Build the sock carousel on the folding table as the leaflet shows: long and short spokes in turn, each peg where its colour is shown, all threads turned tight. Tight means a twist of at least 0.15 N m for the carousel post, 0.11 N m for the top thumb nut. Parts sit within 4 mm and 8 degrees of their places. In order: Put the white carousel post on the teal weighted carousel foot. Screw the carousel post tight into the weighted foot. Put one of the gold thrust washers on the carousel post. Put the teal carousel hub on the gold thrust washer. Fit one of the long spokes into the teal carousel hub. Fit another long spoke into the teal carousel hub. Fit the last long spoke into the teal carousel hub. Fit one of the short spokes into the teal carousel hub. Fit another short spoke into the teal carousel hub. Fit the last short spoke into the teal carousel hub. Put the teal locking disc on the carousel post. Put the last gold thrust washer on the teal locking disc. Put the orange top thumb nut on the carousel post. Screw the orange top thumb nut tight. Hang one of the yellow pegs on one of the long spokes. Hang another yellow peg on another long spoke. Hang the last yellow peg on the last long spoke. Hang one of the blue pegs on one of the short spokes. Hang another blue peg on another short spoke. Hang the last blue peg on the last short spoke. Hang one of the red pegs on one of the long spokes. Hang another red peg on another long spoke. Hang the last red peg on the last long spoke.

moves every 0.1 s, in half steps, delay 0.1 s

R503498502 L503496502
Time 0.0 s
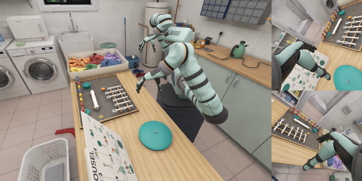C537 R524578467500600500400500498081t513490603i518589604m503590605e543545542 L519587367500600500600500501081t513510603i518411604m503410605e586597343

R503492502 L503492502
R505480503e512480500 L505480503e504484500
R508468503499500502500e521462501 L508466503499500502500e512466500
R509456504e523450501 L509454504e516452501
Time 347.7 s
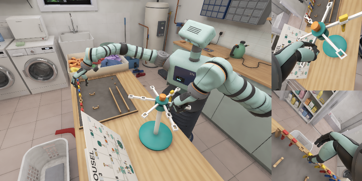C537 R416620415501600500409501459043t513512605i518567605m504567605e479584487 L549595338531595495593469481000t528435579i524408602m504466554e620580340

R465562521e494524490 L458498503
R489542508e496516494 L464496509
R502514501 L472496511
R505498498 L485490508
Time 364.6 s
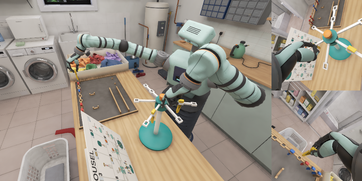C537 R408599436498600499408498460007t512530605i518549606m503551606e482576497 L542585338531595494593469481000t528435579i524408602m504466554e611574345

R602456439496500507500t503515495i499491497m500496498
R603460438496498507500
R603462433497498505500
R603462433497498505500
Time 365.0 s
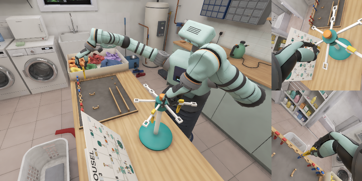C537 R427591425492600497409491459007t513530605i517550606m503550605e484573499 L542585338531595494593469481000t528435579i524408602m504466554e611574345

R605460434496498507500
R607460435495498506500
R604462436496498504500e510466454
R603462438497498505500
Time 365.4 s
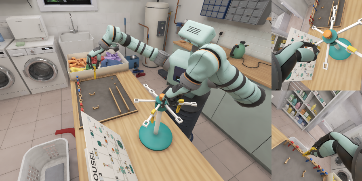C537 R450582411486599494410485459007t513530605i517550606m503550605e485568494 L542585338531595494593469481000t528435579i524408602m504466554e611574345

R605462438496498507500
R605464438496498507500
R608468440496498507500
R612474447496498507500
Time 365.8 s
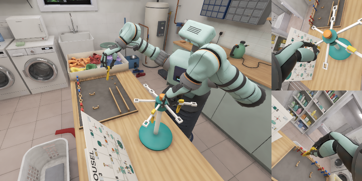C537 R472575397481598491412479458007t513530605i517550606m503550605e489559482 L542585338531595494593469481000t528435579i524408602m504466554e611574345

R615480455496498507500
R616486460496498507500
R620494466496498507500
R621498469496498507500
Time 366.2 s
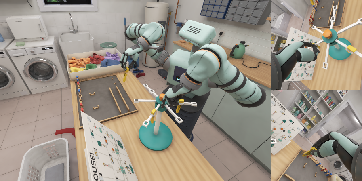C537 R497571386475596488414472458007t513530605i517550606m503550605e499549470 L542585338530595494593469481000t528435579i524408602m504466554e611574345

R619500472497500505500
R611506475497500505500
R578520483498498504500
R542530492499498502500
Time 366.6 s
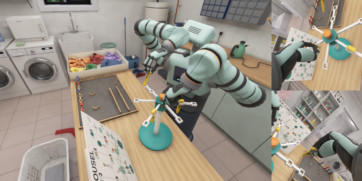C537 R525572380469594486416466458007t513530605i517550606m503550605e516539458 L543585338530595494593469481000t528435579i524408602m504466554e611574345

R516522499t501514495
hold
hold
hold
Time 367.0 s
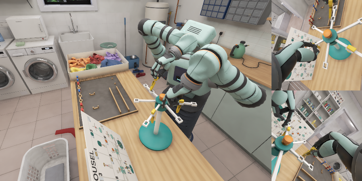C537 R528576379469594485416466458007t513530605i517550606m503550605e517539456 L542586338530595494593469481000t528435579i524408602m504466554e611574345

hold
hold
hold
R498498504
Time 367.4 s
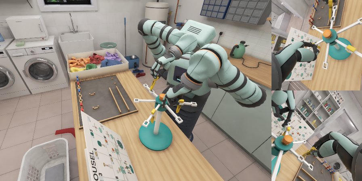C537 R528576379469594485416466458007t513530605i517550606m503550605e517539456 L543585338530595494593469481000t528435579i524408602m504466554e611574345

hold
hold
hold
R506504510495500502500
R511510514491500504500
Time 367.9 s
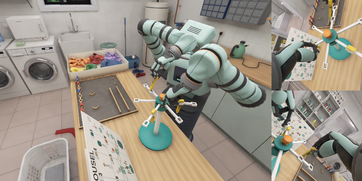C537 R528576379469594485416466458007t513530605i517550606m503550605e517539456 L543585338530595494593469481000t528435579i524408602m504466554e611574345

R512508513
R512504508500500500500
R505502503504500491500
R496500498509500482500
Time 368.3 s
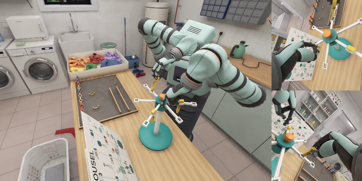C537 R530579381469593482416464459007t513530605i517550606m503550605e517538457 L543585338530595494593469481000t528435579i524408602m504466554e611574345

R485500495513500475500
R479502494513500469500e466530492
R477508493513500469500e465534489
R479514494512500472500
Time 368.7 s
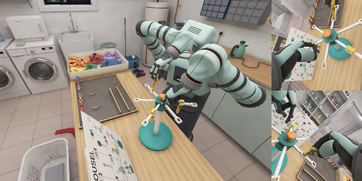C537 R528580380485598491412483457007t513530605i517550606m503550605e513541456 L543586338530595494593469481000t528435579i524408602m504466554e611574345

R488524496508500484500
R499534502
R503540504
R501540503
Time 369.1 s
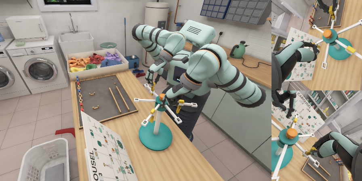C537 R525587379498600497410497456007t513530605i517550606m503550605e508547454 L542585338530595494593469481000t528435579i524408602m504466554e611574345

R499530502
R499520502
hold
hold
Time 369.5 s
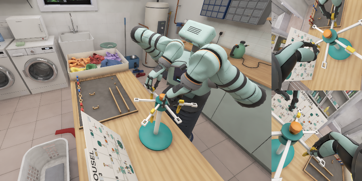C537 R525593378498600497410497456007t513530605i517550606m503550605e507548454 L543586338530595494593469481000t528435579i524408602m504466554e611574345

hold
Rt500507498i500495498m500498499 L530496508
R501492503t499500500i500499500m500499500 L558500514
R501466503t500499500i500501500m500501500 L576510523
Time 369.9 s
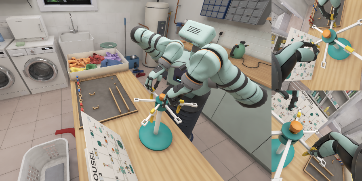C537 R525593378498600497410497456007t513530605i517550606m503551605e507549454 L545585338530595494593469482000t528435579i524408602m504466554e614574344

R492442503t500499500i500502500m500502500 L580524529
R452446512t500499500i500502500m500503500 L550538521
R409464521t500498500i500503500m500503500e458524530 L514542507
R380486525501502498500t500491499i500507500m500508500e443542538 L488528496
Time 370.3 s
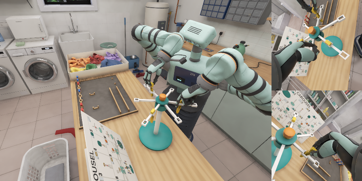C537 R521584379498600497410497456012t512528605i517552606m503553605e506547457 L559591343529595493594470482000t528435579i524408602m504466554e629578338

R372502528t500487499i500512500m500512500 L477510488
R377510532500502500500t500486499i500512499m500513500 L472500484
R386516539m500508500 L468496484
R393524549m501502500 L463494488
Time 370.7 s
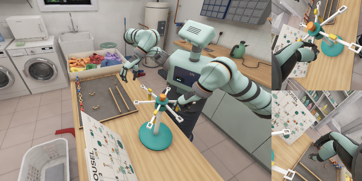C537 R490585385499600498410499457038t512515605i517564605m503566606e492558469 L554595339531595494593469481000t528435579i524408602m504466554e624581339

R394532554502502501500 L457496492
R395538557 L455498500
R399542559500502500500 L457498505e451506518
R401544560 L463498511
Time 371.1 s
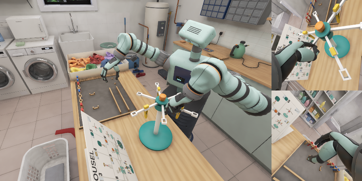C537 R466593396499600499409499458042t512512604i517567605m504566606e485568482 L544595338531595494593469481000t528435579i524408602m504466554e614581342

R403544559 L474494512
R405542560 L496482504
R403540559502502501500 L514470498
R404540557 L521458495
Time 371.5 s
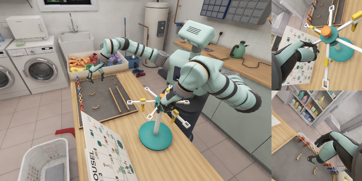C537 R446602407500600499409499458042t512512604i517567605m504566606e482574490 L539594339531595494593469481000t528435579i524408602m504466554e610580344

R404542557 L519450494
R403542559 L513466497
R403546559500502500500
R411556552
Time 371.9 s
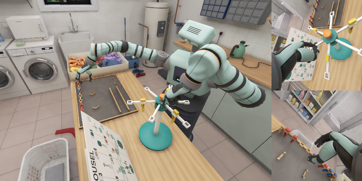C537 R424612420500600500409500459042t512512604i517567605m504566606e480581495 L542585338530595494593469481000t528435579i524408602m504466554e611574345

R425564543
R453562528e495528488
R482552513e496518494
R498528504
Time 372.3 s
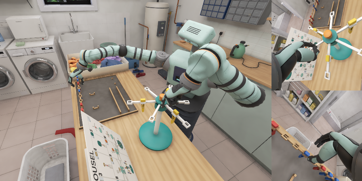C537 R406628429501600500409501459042t512512604i517567605m504566606e479588494 L542585338530595494593469481000t528435579i524408602m504466554e611574345

hold
hold
hold
hold
hold
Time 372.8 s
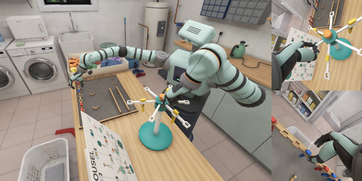C537 R406630429500600500409500459042t512512604i517567605m504566606e479589494 L542585338530595494593469481000t528435579i524408602m504466554e611574345

R505496498
hold
hold
hold
R506512501t501506500i500495500m500495500
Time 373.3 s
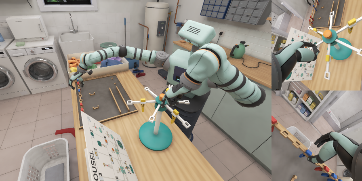C537 R406630429500600500409500459042t512512604i517567605m504566606e479589493 L542585338530595494593469481000t528435579i524408602m504466554e611574345

R506526501
R504526500i500495500m500495500
R504520500t500504500i500496500m500494500
R504510500t500504500i500496500m500494500
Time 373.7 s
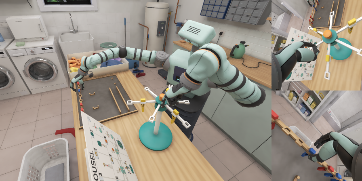C537 R406636429500600500409500459031t513517604i517561605m504561606e478590494 L542585338530595494593469481000t528435579i524408602m504466554e611574345

R504502500t500504500i500496500m500494500
Rt500504500i500496500m500494500
Rt500504500i500496500m500494500
Rt500504500i500496500m500494499
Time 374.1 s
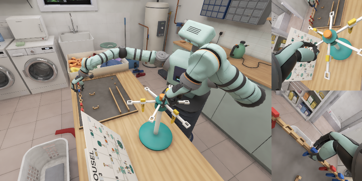C537 R407637429500600500409500459021t513521604i517557605m504553606e478591494 L542585338530595494593469481000t528435579i524408602m504466554e611574345

Rt500504500i500496500m500494499
Rt500504500i500496500m500495500
Rt500505500i500496500m499500500
Rt500505500i500496500
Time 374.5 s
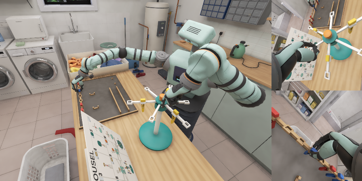C537 R406637429500600500409500459012t513526605i517552605m504549606e478591494 L542585338530595494593469481000t528435579i524408602m504466554e611574345

Rt499500500i500496500m500501499
Rt500501500i501500500m500498500
Rt500505498i500498499m500496499
Rt501510497i500496498
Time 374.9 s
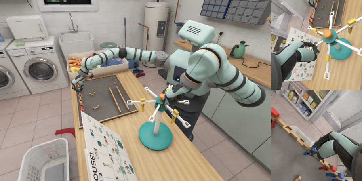C537 R407637429500600500409500459010t513527605i518550605m503550606e478591494 L542585338530595494593469481000t528435579i524408602m504466554e611574345

Rt501512496i499493498m500495498
R504492500
R504476500
R504456502t501510497
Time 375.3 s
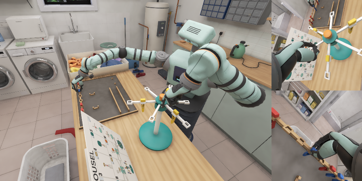C537 R407636429500600500409500459008t513529604i517550605m503549606e478591494 L542585338531595494593469481000t528435579i524408602m504466554e611574345

R504432502i500493497m501495498
R504412500
R504398500
R507392499
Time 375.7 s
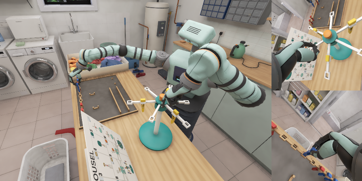C537 R406621429500600499409500459007t513529604i517549605m503549606e479587493 L542585338530595494593469481000t528435579i524408602m504466554e611574345

R526392488501500503500
R549398473500500504500
R575418462499498506500e512464504
R594440451496496507500e509468509
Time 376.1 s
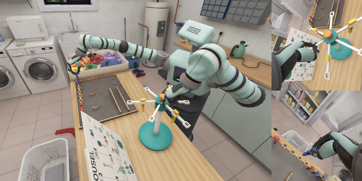C537 R416597424497600499409497459007t513529604i518549605m504549606e481577491 L542585338531595494593469481000t528435579i524408602m504466554e611574345

R602452444496496507500
R603456442496496507500
R606458441496496507500
R606458441495496506500
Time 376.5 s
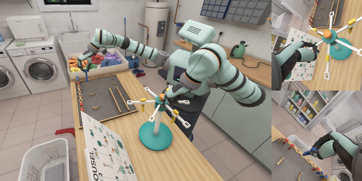C537 R438587412490599496411489457007t513529604i518549605m504549606e483572492 L542585338531595494593469481000t528435579i524408602m504466554e611574345

R606458441495496506500
R605458443496496507500
R605456443496496507500
R607458444496496507500
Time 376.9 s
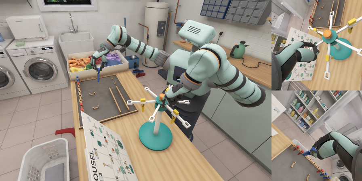C537 R461578399484598492413482455007t513529604i518549605m504549606e486565484 L542585338531595494593469481000t528435579i524408602m504466554e611574345

R607462447496496507500e525460450
R611466453496496507500
R615474462496496509500
R620480471494496508500
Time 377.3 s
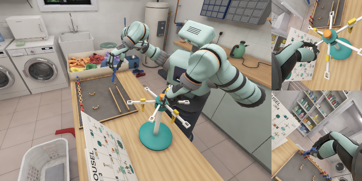C537 R485572389478597488415475453007t513529604i518549605m504549606e492556475 L542585338530595494593469481000t528435579i524408602m504466554e611574345

R623488479495496506500
R623496486496496507500
R621500491496496507500
R611504493496496507500
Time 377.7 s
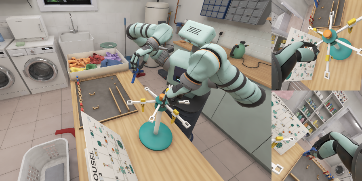C537 R508571386473595484418469452007t513529604i518549605m504549606e500548469 L542585338530595494593469481000t528435579i524408602m504466554e611574345

R580520497
R542532501499498502500
R515522501
hold
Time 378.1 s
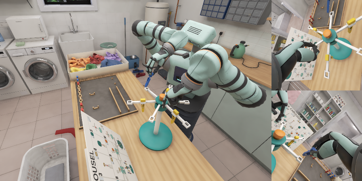C537 R523576385470594482420465451007t513529604i518549605m504549606e508542464 L543585337530595494593469481000t528435579i524408602m504466554e611574345

R501498503
hold
hold
hold
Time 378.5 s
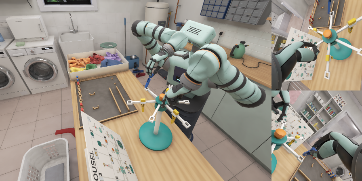C537 R523576385471594482420466451007t513529604i518549605m504549606e508542464 L542585338530595494593469481000t528435579i524408602m504466554e611574345

R500498504
hold
hold
hold
R503504504504494500500
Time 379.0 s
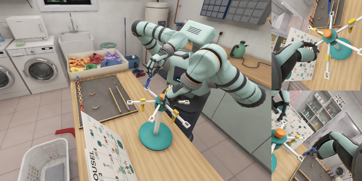C537 R523576385471594482420466451007t513529604i518549605m504549606e508542464 L542585338530595494593469481000t528435579i524408602m504466554e611574345

R504512506509488500500
R507510508507492499500
R511504510504498497500
R506500505504500491500
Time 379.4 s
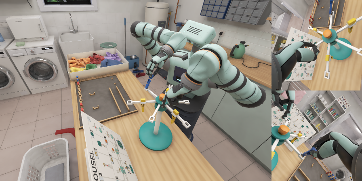C537 R523579386472595485423468445007t513529604i518549605m504549606e507543464 L542586338530595494593469481000t528435579i524408602m504466554e611574345

R496498498508500484500
R486500493514500476500
R480504490517500471500
R479508489517500471500
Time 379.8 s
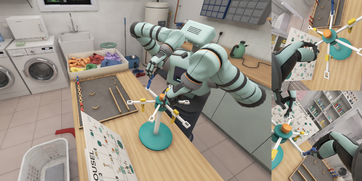C537 R523579386483598492420482443007t513529604i518549605m504549606e505545463 L543585338530595494593469481000t528435579i524408602m504466554e611574345

R480516490513500473500
R490528497507500486500e479530485
R499536502502500496500e481526488
R501540503
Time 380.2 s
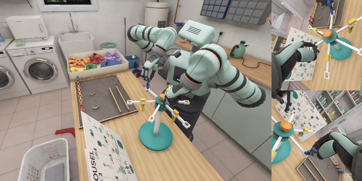C537 R520585384501600503418502442007t513529604i518549605m504549606e501551461 L542585338530595494593469481000t528435579i524408602m504466554e611574345

R501538503
R500530500
R500518500
R501508503
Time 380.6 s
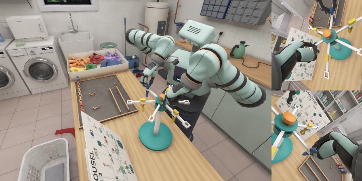C537 R519593383501600502418502443007t513529604i518549605m504549606e499554460 L542585338530595494593469481000t528435579i524408602m504466554e611574345

hold
hold
hold
Rt500505499i500497499m500497499 L529496513
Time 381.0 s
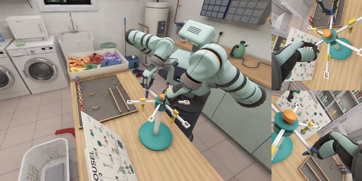C537 R519594384501600502418502443007t514529604i518549605m504549606e498554460 L543585338530595494593469481000t528435579i524408602m504466554e611574345

R502490501t499500500i500499500m500499500 L560498528
R501464503t500499500i500501500m500501500 L578498550
R493440505t500499500i500502500m500502500 L580498572
R449446517500504500500t500498500i500503500m500503500 L560508590e547502488
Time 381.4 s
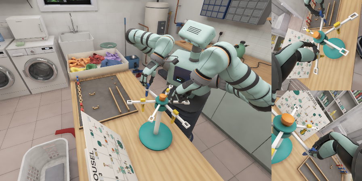C537 R519589383501600502418502443010t513527605i518550605m503550606e499553461 L555586346530595493593469482000t528435579i524408602m504466554e623574341

R402468529500508500500t500498500i500503500m500503500 L532522592e517510493
R377492539499510502500t500492499i500508500m500510499 L508538560
R375508545499508502500t500487499i500514500m500514499 L501546521
R385518554499506502500t500488500m500513500 L505530494
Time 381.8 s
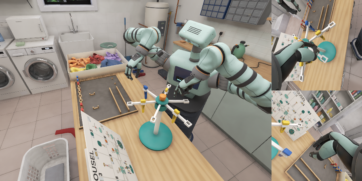C537 R498584390501600502415502447021t513522604i518556605m503556605e494555469 L561592361530595493593469482000t528435579i524408602m504466554e630576339

R396524564499506502500 L513508479
R402526574499506502500m500503500 L513496471
R402530579 L507496463
R403532577499504502500 L497498456
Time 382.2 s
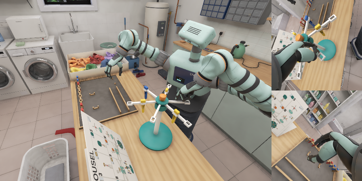C537 R474590403501600501413502450041t513512604i518566605m503567605e486564485 L562595355530595494593469481000t528435579i525408602m504466554e633579338

R401534576 L489498450
R402534574502504501500 L482498451
R404532575502504501500 L473498455
R405532578499504502500 L465496462
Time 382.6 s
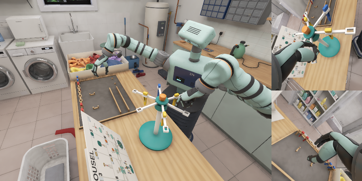C537 R448599421501600501412502453042t513512605i518566605m503567605e484574503 L558595343531595495593469481000t528435579i525408602m504466554e630581338

R405532578499504502500 L459496470
R405532578499504502500 L454498481
R405532578499504502500 L452498489
R404532575499504502500 L454496497
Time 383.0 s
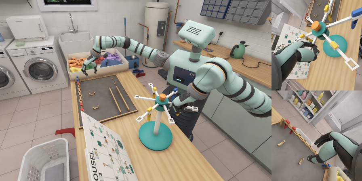C537 R429606436501600501411501455042t513512605i518566605m503567605e485578510 L549595338531595495593469481000t528435579i525408602m504466554e622581339

R404532575499504502500 L460496504
R406532576499504502500 L465498512
R407534574501504503500 L474496512
R414544569501504503500 L494484504
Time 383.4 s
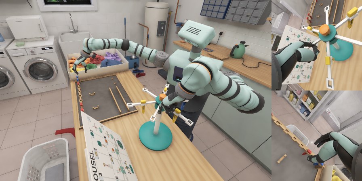C537 R406614453501600500410501457042t513512605i518566605m503567605e484582510 L540595339531595494593469481000t528435579i524408602m504466554e612580343

R426556559e479530449 L513472496
R452558538 L521456495e498480508
R480550517501502503500 L521450495e495476511
R496530504 L513466500e493484510
